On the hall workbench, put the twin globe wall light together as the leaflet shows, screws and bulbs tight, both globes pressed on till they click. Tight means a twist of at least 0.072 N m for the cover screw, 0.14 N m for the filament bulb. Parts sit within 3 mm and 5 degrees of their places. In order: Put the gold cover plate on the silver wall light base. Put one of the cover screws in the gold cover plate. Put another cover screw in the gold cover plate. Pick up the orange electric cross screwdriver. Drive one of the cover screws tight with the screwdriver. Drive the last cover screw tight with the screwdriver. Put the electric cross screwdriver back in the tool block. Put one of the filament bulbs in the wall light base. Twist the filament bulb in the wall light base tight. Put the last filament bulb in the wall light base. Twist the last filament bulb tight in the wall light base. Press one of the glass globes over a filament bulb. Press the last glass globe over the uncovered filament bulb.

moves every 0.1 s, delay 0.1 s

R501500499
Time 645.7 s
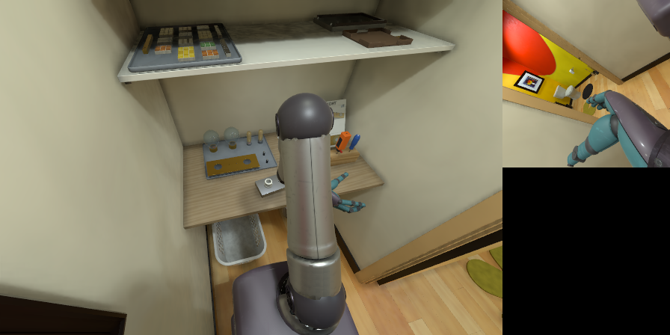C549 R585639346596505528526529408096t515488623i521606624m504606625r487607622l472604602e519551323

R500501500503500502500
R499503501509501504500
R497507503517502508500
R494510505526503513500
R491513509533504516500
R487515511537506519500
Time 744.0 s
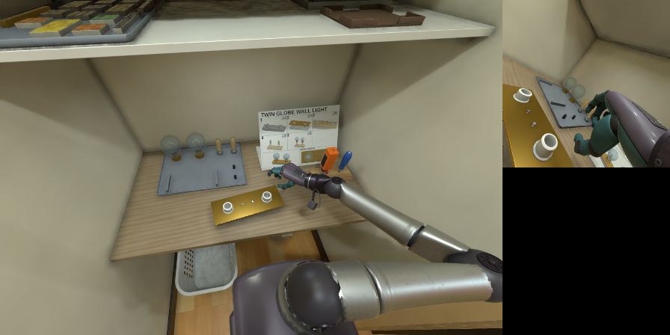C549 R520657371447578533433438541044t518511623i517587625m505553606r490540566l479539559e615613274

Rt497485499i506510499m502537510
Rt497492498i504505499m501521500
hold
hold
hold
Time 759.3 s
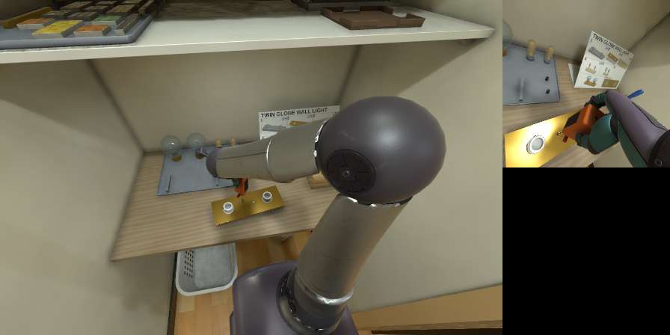C549 R486640358497600500552501585036t515521624i523572625m506572625r490543556l478542551e524532284

hold
hold
hold
hold
hold
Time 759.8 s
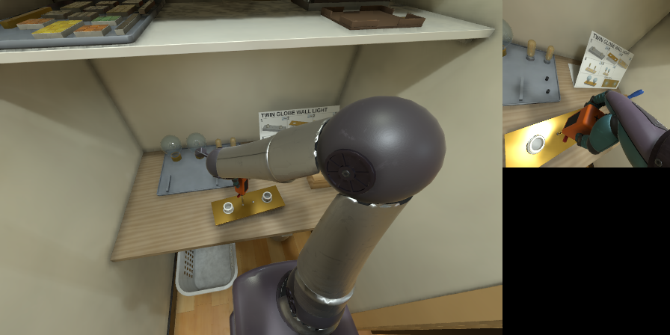C549 R486640358497600500552501585036t515521624i523572625m506572625r490543556l478542551e524532284

hold
R501504499
hold
hold
hold
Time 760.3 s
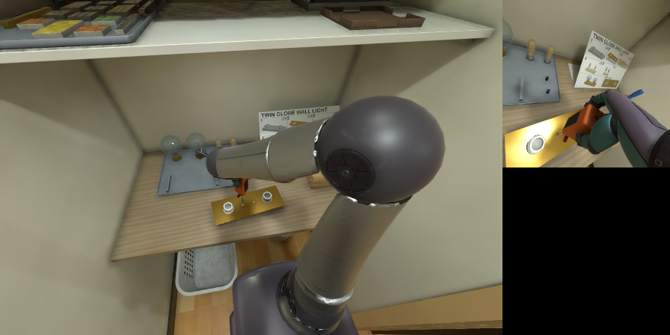C549 R486640358497600500552501585036t515521624i523572625m506572625r490543556l478542551e524532284

R502503498
hold
hold
hold
R501504499
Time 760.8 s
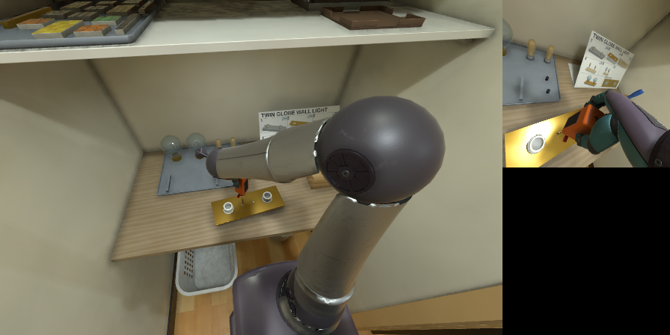C549 R486640358497600500552501585036t515521624i523572625m506572625r490543556l478542551e524532284

hold
hold
Rt503528492i499485496m500486496
R502503499
hold
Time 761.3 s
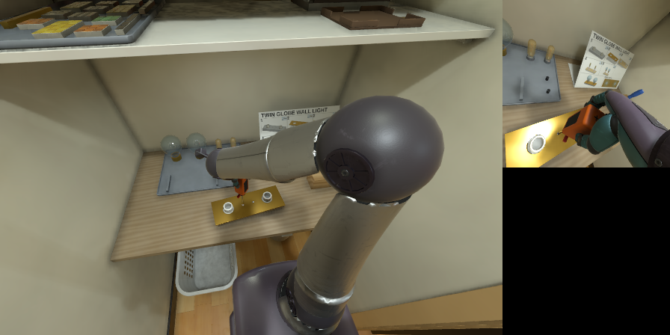C549 R486641358497600500552501585036t515521624i523572625m506572625r490543556l478542551e524532284

R502503499
hold
hold
hold
R502504499
